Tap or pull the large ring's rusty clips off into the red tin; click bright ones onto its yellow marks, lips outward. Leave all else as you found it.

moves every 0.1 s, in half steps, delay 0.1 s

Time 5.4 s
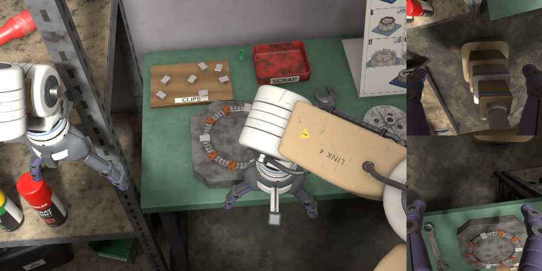C556 R521684339500600500401500513126t500426646i500574647e552596297 L441662343500600500599500487126t500575646i500426647e397577306

R499498497 L499498497
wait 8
R497496497t500501500i500499500 L499498496t500499500i500501500
R487498495500496500500t500512500i500488500 L506498489t500488500i500512500
R472502494500492500500 L518498481t500488500i500512500
R450506490500484500500t500510499i500490499 L535498468t500490500i500511500
R428508487500476500500t500507499i500490499 L547496458t500493500i500511500
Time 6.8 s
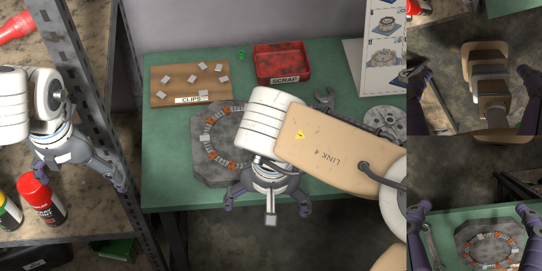C556 R518684339500600500401500510112t500436647i500564647e551596298 L443662341500600500599500487112t500565646i500436647e398577305

R414510486501472498500t500506500i500489500 L541498464t500494500i500511500
R405510485502470501500t500505500i500488500 L526498475t500495500i500511500
R410510484500472500500t500506500i500488498 L511498487t500494500i500511500
R420510486500474500500t500507500i500488494 Lt500493500i500511500
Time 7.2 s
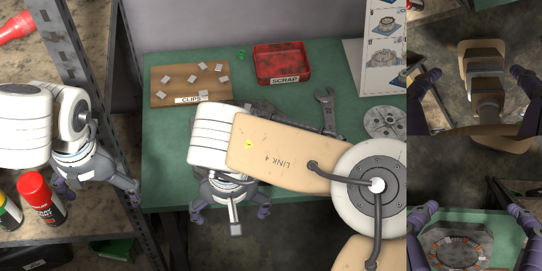C556 R501687336500600500401500490091t500444646i500551647e539597303 L452662334499600500599501487091t500556646i500449647e404577304

R442506490502482501500t500508500i500487488e455502507 Lt500492500i500511500
R465502491502488501500t500508499i500487486e470498502 Lt500492500i500512500
R485500495t500508496i500489490 Lt500492500i500512500
Rt500508492i500490495 Lt500492500i500512500
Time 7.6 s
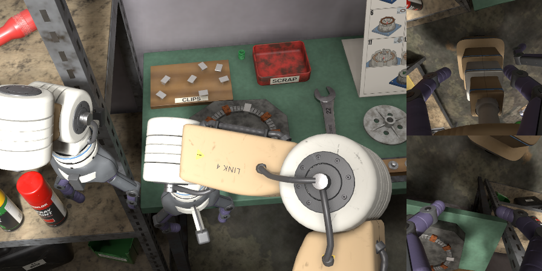C556 R488689334501600500403501475064t500453646i500534635e529598304 L452662334500600500599500487069t500547647i500462647e404577304

R499498497499500502500t500509490i500498499 Lt500493500i500512500
Rt500512488i500496500 Lt500489500i500513500
Rt500510492 Lt500488500i500513500
Rt500507496 Lt500487499i500506499
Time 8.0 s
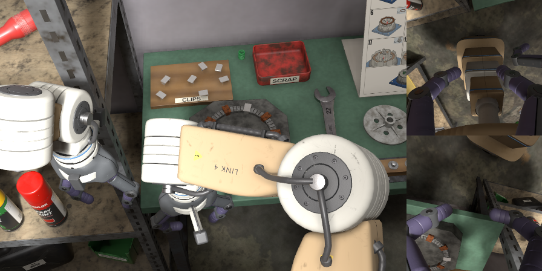C556 R487689334500600500403500475044t500466634i500526631e529598304 L453662334500600500599500487044t500537647i500476647e404577304

R501496496t500505499 L497496497t500487499i500505499
R501494496t500498502i500499499 L498496495t500487500
Rt500503500i500499500 Lt500493498i500514496
Rt500503499 Lt500497500i500501500
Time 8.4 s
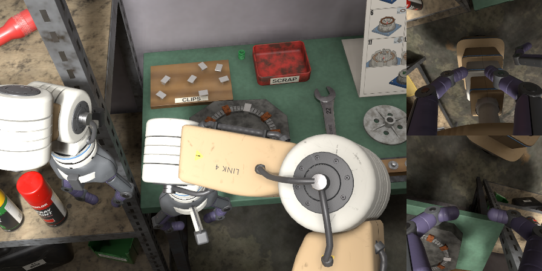C556 R487689334500600500403500475035t500473631i500524631e529598304 L452662334500600500599500487019t500520646i500484646e403577304

R499498497 Lt500491497i500512496
Lt500481492i500522488
Lt500501501i500495502 B500498502
B501493507
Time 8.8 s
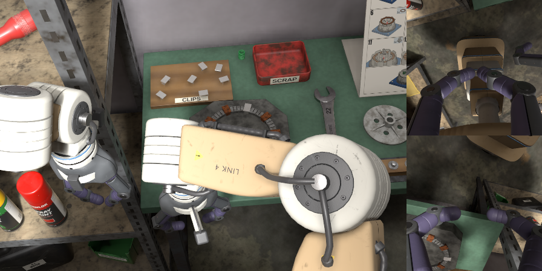C556 R487689334500600500403500475031t500476630i500523631e529598304 L452662334500600500599500487000t500509643i500497642e404577304

Lt500506503i500489504 B503487514
B504479522
B505472530
B507466537
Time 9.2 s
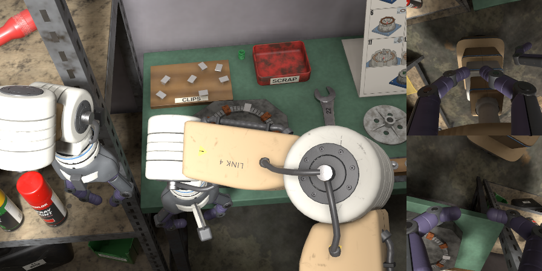C556 R488689335500600500404500471031t500476630i500523631e532598308 L454662334500600500600500491013t500515646i500486646e407577302

B508460543
B510454549
B511448555
B512445559
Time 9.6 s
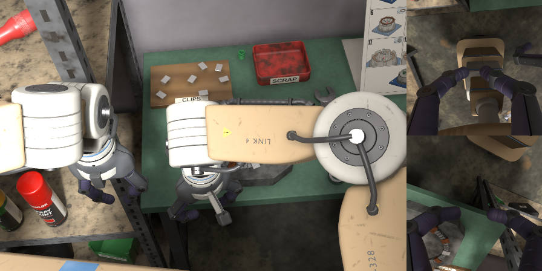C556 R494689341500600500409500458031t500476630i500523631e540598319 L459662335500600500600500504014t500515646i500485647e417577297

B513440564
B515436568
B516434570
B516432573
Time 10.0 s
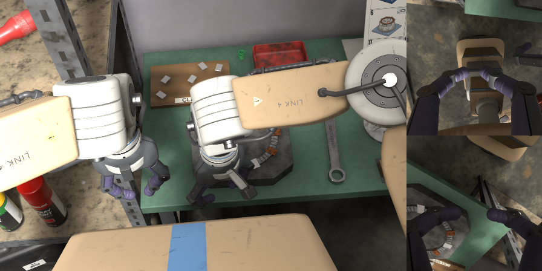C556 R500689350500600500419500442031t500476630i500523631e550598338 L468662337500600500597500523014t500515646i500485647e433577292

B516431574
B516431573
B516432573
B516432574
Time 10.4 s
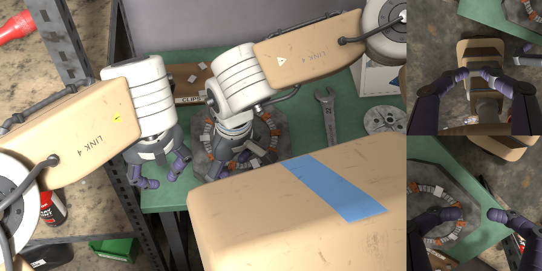C556 R506689362500600500434500425031t500476630i500523631e557598361 L477662343500600500590500544014t500515646i500485647e453577291

B515435570
B514437567
B514439565
B512445559
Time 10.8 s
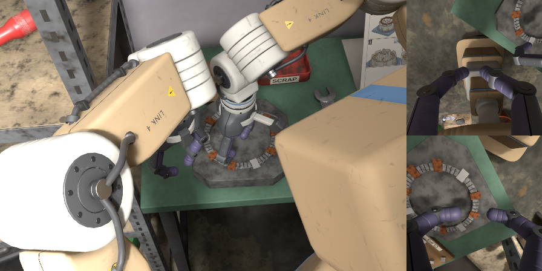C556 R508689375500600500452500412031t500476630i500523631e558598385 L484662350500600500578500563014t500515646i500485647e472577294

B511449554
B510454549
L499496496 B509459543
B507467535
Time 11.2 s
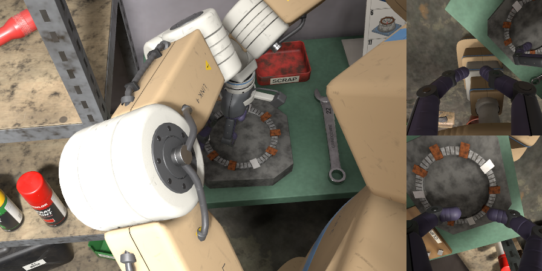C556 R508689385500600500467500406031t500476630i500523631e556598403 L488662356500600500566500575014t500515646i500485647e486577299

B505473529
B503480521
B502487513
B501494507
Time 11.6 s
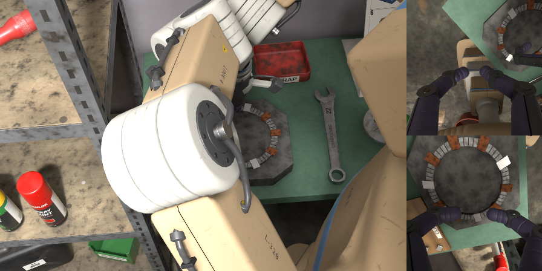C556 R507689391500600500476500403031t500476630i500523631e553598414 L491662360500600500559500581014t500515646i500485647e494577303

hold
hold
hold
hold
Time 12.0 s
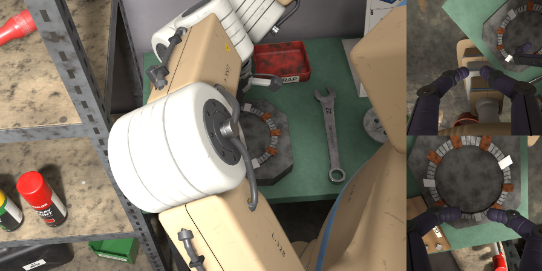C556 R507689391500600500477500403031t500476630i500523631e553598414 L490662360500600500558500581014t500515646i500485647e494577303

L503512499
L503530499
L501558498
R503498499 L502580501501498498500
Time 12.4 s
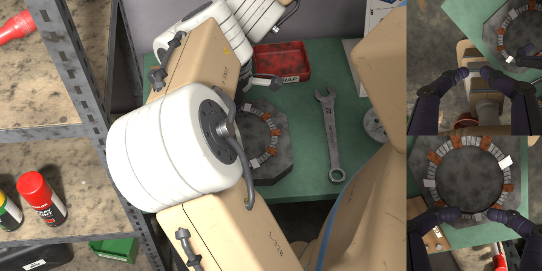C556 R507689391500600500477500403031t500476630i500523631e553598414 L491665360500600500558500582014t500515646i500485647e493578304

R512498502 L509578512507486488500
R521496501 L513560524511474476500
R512494479500502500500 L516534533512466468500
R501494451500504500500 L520512539512462462500
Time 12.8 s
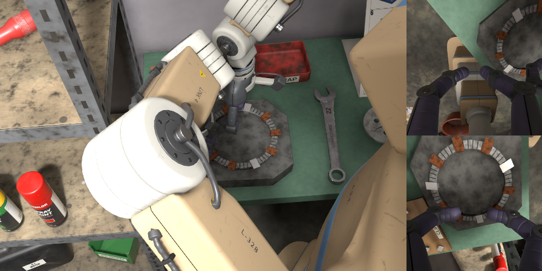C556 R509689391500600500477500403031t500476630i500523631e554597416 L492681363509600504549492587014t500515646i500485647e484589307

R491496431 L518502538511462459500
R484496426 L517498540509464458500
R486496444 L518498538506466460500
R493498466 L517500536503470463500
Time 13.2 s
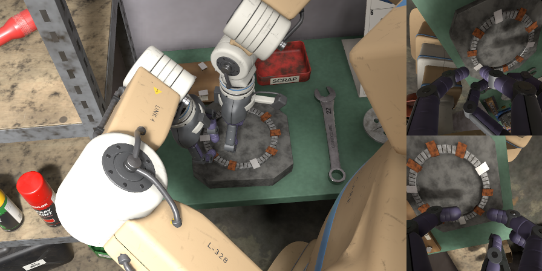C556 R507688377500600500475500403031t500476630i500523631e548598406 L497683374538590518514475596014t500515646i500485647e471604305

R499498485 L512500526501478473500
R504498495 L510498514500488483500
L506496506501494492500
hold
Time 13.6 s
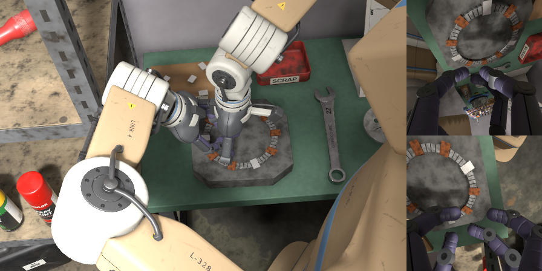C556 R506688374500600500475500403031t500476630i500523631e547598405 L499683379551583525496474596014t500515646i500485647e469610305

hold
L503512499
L502532501
L502554501
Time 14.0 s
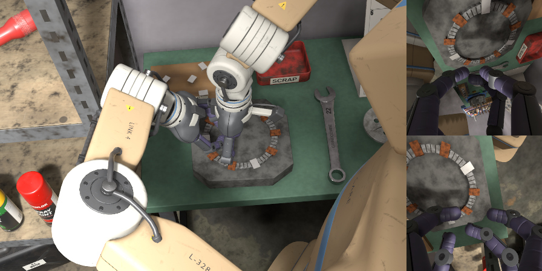C556 R506688374500600500475500403031t500476630i500523631e547598405 L499684380551582526495473596014t500515646i500485647e468611304

R502500501 L501568503
R502512501 L502560501
R502528501 L503540499
R502550501 L501518498
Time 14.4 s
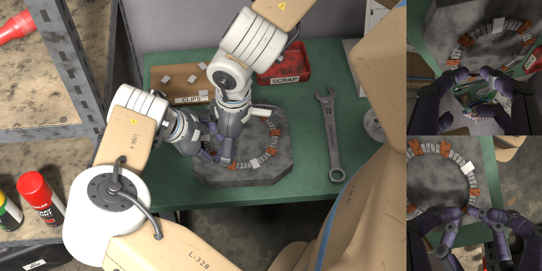C556 R506690374500600500475500403031t500476630i500523631e547599405 L499698380552582525495473596014t500515646i500485647e468619307

R501566503
R502558501e484536496
R502540501
R502518501
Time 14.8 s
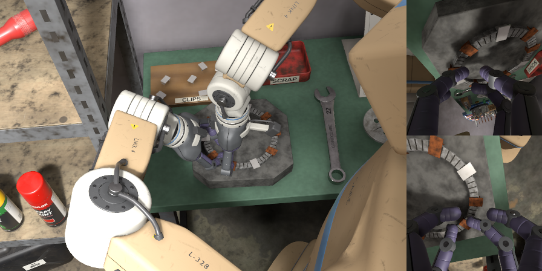C556 R506702375500600500475500403031t500476630i500523631e544607405 L499700380551582526495473596014t500515646i500485647e468621307

hold
R503496499
R503496499500502500500
hold
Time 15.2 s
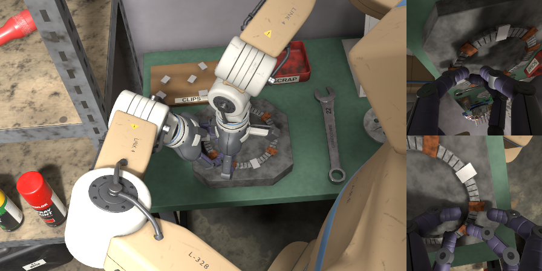C556 R506705375500600500475500403031t500476630i500523631e543609405 L499700380551582526495473596014t500515646i500485647e468621307

hold
R503502499
R503504499
R503506499
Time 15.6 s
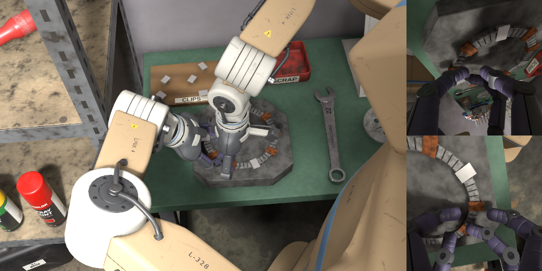C556 R506705375500600500474500403031t500476630i500523631e543609405 L499700380551582526495473596014t500515646i500485647e468621307

R503506499
R503506499
R503506499
R503508499
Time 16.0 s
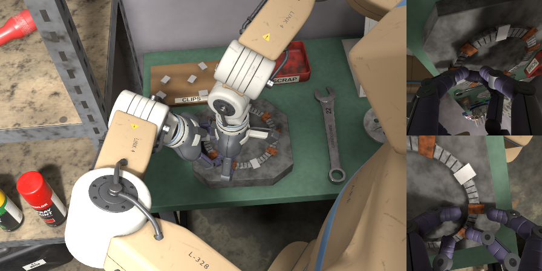C556 R506707375500600500474500403031t500476630i500523631e543610405 L499700380551582526495473596014t500515646i500485647e468621307

R503508499
R502506501
R502506501
R503506499
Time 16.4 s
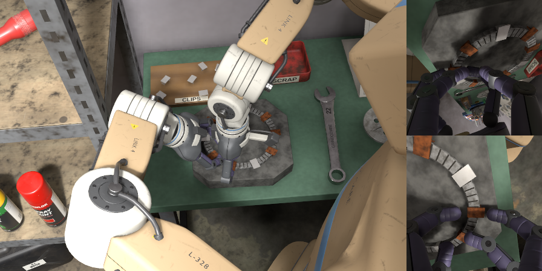C556 R506709375500600500474500403031t500476630i500523631e542612405 L499700380551582526495473596014t500515646i500485647e468621307

R503506499
R504506499 L503498499
R504506499
R503496499i500501500
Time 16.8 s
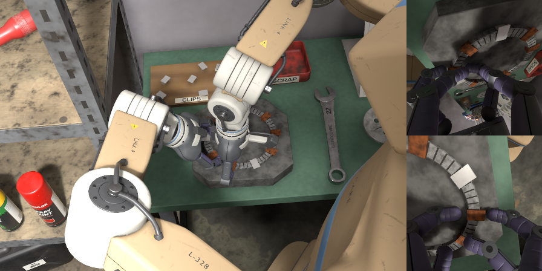C556 R506711375500600500474500403031t500476630i500523630e542613405 L499700380551582526495473596014t500515646i500485647e468621307

Ri500501501
hold
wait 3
R504500501t500501499i500498499
R504504501t500506498i500491497 L501498498500502500500
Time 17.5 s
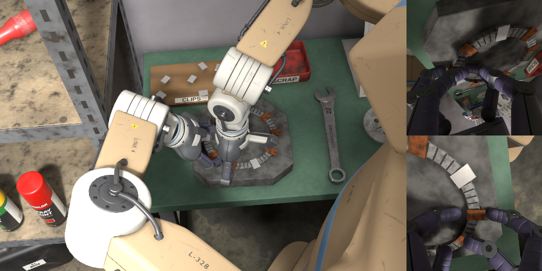C556 R506711375500600500474500403031t500476630i500524631e542613405 L499700380551582526495473596014t500515646i500485647e468621307

Rt500510496i500484493
Rt500514493i500478488
Rt500511495
Rt500513495i500481490 L504498499
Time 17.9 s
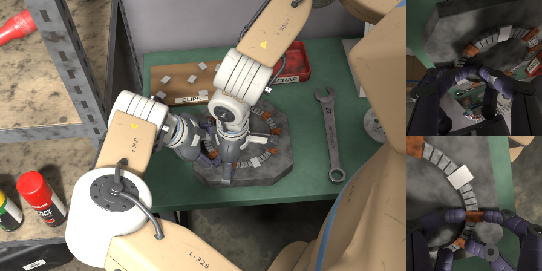C556 R506711375500600500474500403017t500482627i500516628e542613405 L499700380552582525496473596014t500515646i500485647e468621308

Ri500480490
Rt500512496i500481490 L503498499
R503498499
Rt500512495i500480489
R503500499 L503500499
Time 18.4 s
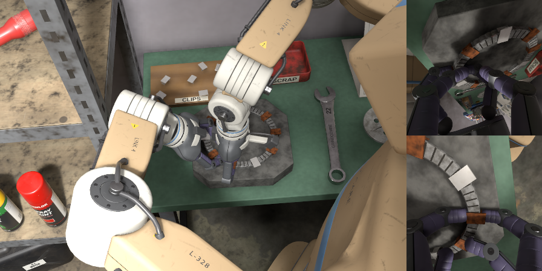C556 R506711375500600500474500403012t500486627i500514628e542613405 L499701380552582525496473596014t500515646i500485647e468621308

L503502499
R503496499 L503506499
R503492499 L503510499
R503488499t500512494i500480487 L503512499
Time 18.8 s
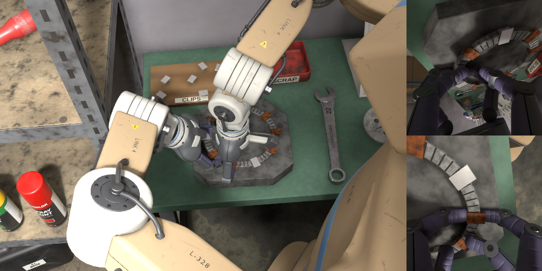C556 R506711375500600500474500403012t500486628i500514629e542613405 L499702380552582525496473596014t500515646i500485647e468622308

R503486499 L503514499
R501482498i500479485 L503514499
R501478496 L501514498i500495503
R501474496 L501516498i500491505
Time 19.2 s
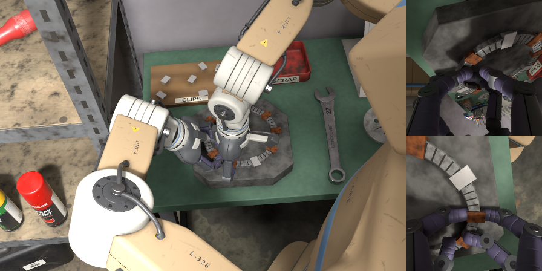C556 R506710375500600500474501403012t500485629i500514631e542612405 L499704380552582525496473596007t500515646i500492643e469623308

R501474496t500513492i500479483 Li500488506
R501472496499500502500t500516490i500476482 L503516497i500485507
R501470496 Li500483508
R502482501 L504506499i500484506
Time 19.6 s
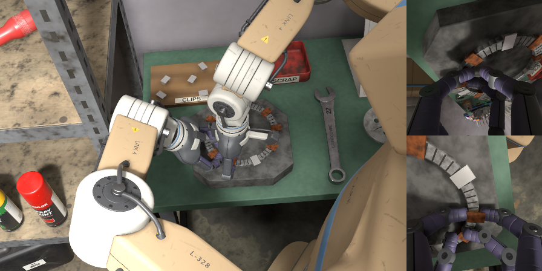C556 R506707375500600500474500403011t500485629i500513630e543610405 L499705380552582525496473596008t500515646i500491644e469623308

L503500499i500482507
R502498501 L503484497i500481507
L504472495i500481506
Rt500517491i500477485 L505476498
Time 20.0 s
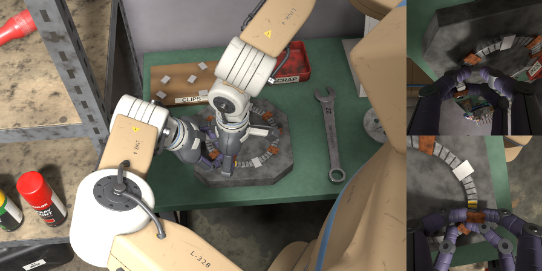C556 R506705375500600500474500403011t500485629i500513630e543609405 L499703380552582525496473596015t500515646i500484648e468622308

Li500501499
Li500510497
Li500511496
R503496499t500515491i500478486
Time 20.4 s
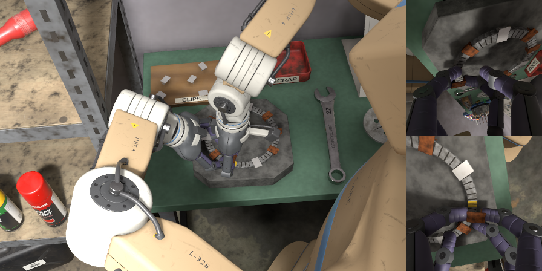C556 R506705375500600500474500403011t500486629i500514630e543609405 L499700380552582525496473596020t500515646i500479649e468621308

R504482499t500512493i500482489 Li500504499
R507470509500498500500t500511494i500484491
R519470541500490500500t500509495i500486493 Li500501500
R535478574500482500500t500509496i500487494
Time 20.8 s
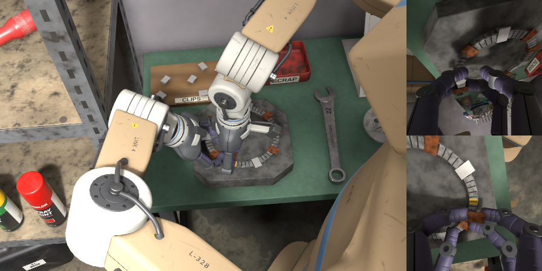C556 R506702376500600500475500403012t500486629i500514631e544607406 L499700380552582525496473596015t500516646i500485647e468621308

R544486597500478500500t500508496i500488494e551478572 L509494499498494499500
R549494605500476500500i500489494e557484572 L517492495496486501500
R549496605501476498500t500507496e560490569 L531494492492474499500
R548498607501476498500i500489495e563490561 L546496489489460496500
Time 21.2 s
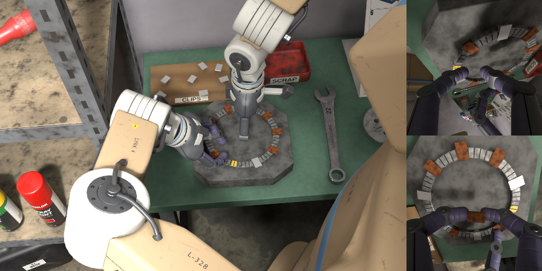C556 R514699395499600500490500400012t500486630i500515631e555602421 L500700380550582527491475596014t500516646i500485647e468620307

R548498607501476498500i500490495 L556496486486450493500
R547498604500474500500t500507497e563508555 L560496486484446492500
R548498602502474501500e562520552 L562498486484444490500
R549498605503476499500e563526548 L564498487487442489500
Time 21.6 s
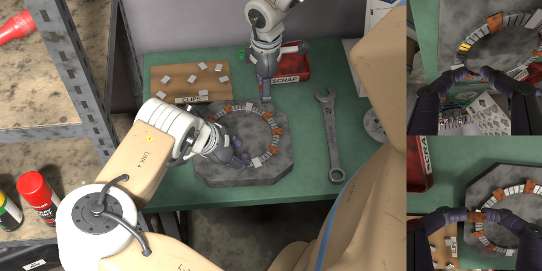C556 R524699419499600499509499400013t500486630i500515631e570601435 L511699378543583535457485589014t500516646i500485647e465623303

R547500604503476499500e560528541 L558498487490446488500
R545504599502476501500e550526531 L551500489492454487500
R538526584503480499500e532536524 L535506491495468492500
R528548559503484499500t500505498i500493497e514548520 L517508495498484495500
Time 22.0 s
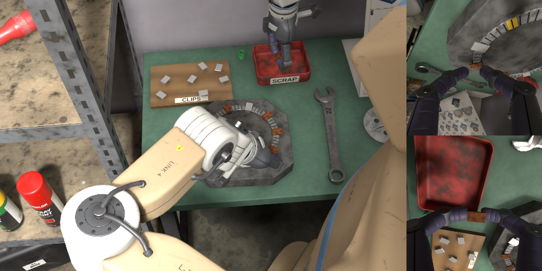C556 R535700442499600499527499404013t500486630i500515631e585607444 L524700376535583543424497565014t500516646i500485647e466627305

R514550531t500502499i500497499e502546513 L506506496499494497500
R504536506t500499500i500501500e492526504
R499516496t500497500i500503500e490510498
R499502496t500495500i500504500e496508501
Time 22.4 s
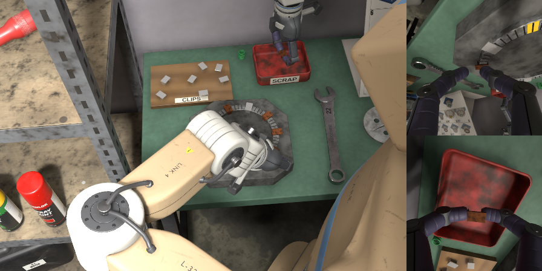C556 R538710451500600500534500406015t500485630i500516632e587615448 L526701376533583545420500559014t500516646i500485647e467629306

Rt500490501i500509499e497506501
R501496498500500500500t500493500i500507499
Rt500497499i500504499
Rt500500499
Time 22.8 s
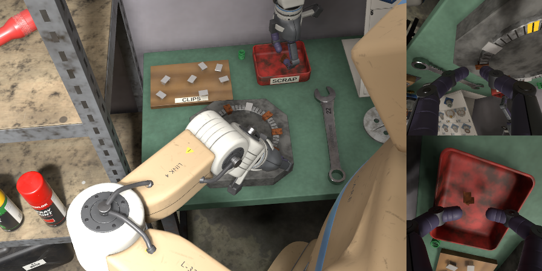C556 R538711451500600500534500406031t500476631i500523631e587616448 L526701376533583545420500560014t500516646i500485647e467628306

hold
R501498496i500499500
hold
hold
hold
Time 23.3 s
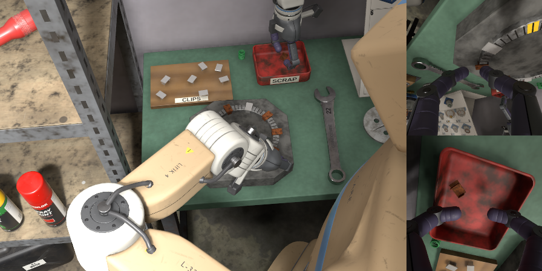C556 R538711451500600500534500406031t500476630i500523631e587616448 L526701376533583545420500560014t500516646i500485647e467628306

hold
hold
R499494496
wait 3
R501482496
R501466492500498500500
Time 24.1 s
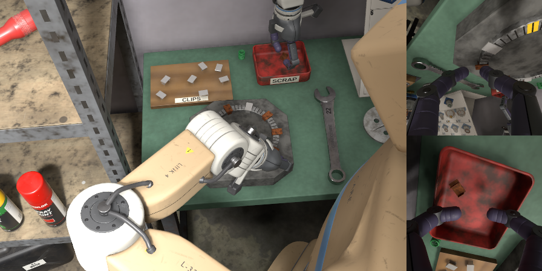C556 R538710451500600500534500406031t500476630i500523631e586616448 L526701376533583545420500560014t500516646i500485647e467628306

R496454469500492500500
R492450440500484500500
R485462412500476500500
R482482396500472500500e461482479
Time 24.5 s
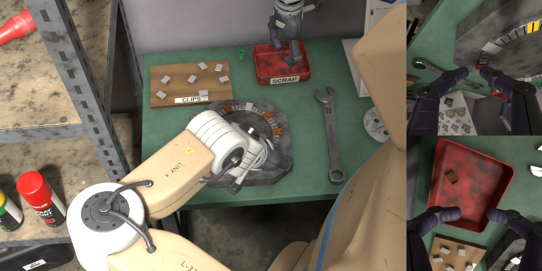C556 R537702444499600500540500408031t500476630i500523631e587611447 L526701376533583545420500560014t500516646i500485647e467628306

R483494388498468499500e451488476
R482498385498468499500e443490471
R484498386498470499500
R482496385500470500500
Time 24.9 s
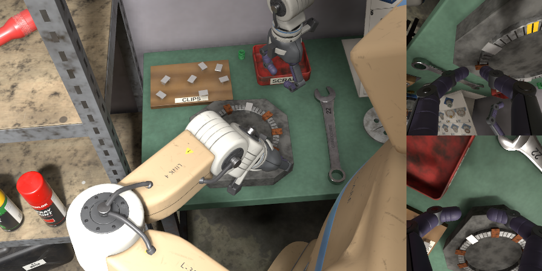C556 R533700421500600500559500419031t500476630i500523631e577607442 L526701376533583545420500560014t500516646i500485647e467628306

R481498387500468500500 L501498496
R483500389498470499500
R485502395498472499500
R487508406498474499500
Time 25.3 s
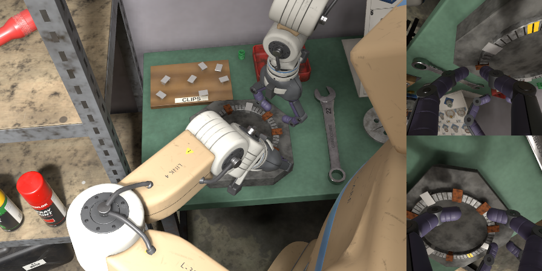C556 R529700397500600501576501435031t500476630i500523631e562606431 L526701376533583545420500560014t500516646i500485647e467628306

R492518440498484499500
R497522473499492502500
R500514494499498502500
hold
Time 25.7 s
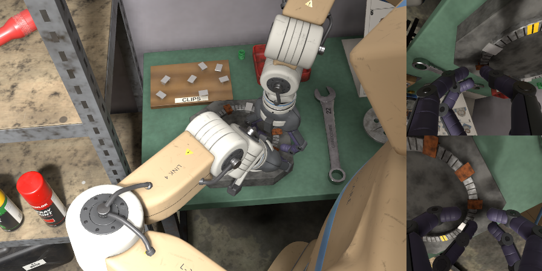C556 R527704383500600500584500446031t500476630i500523631e553609422 L526701375533583545420500560014t500516646i500485647e467628306

R502498501
hold
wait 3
R502498501
hold
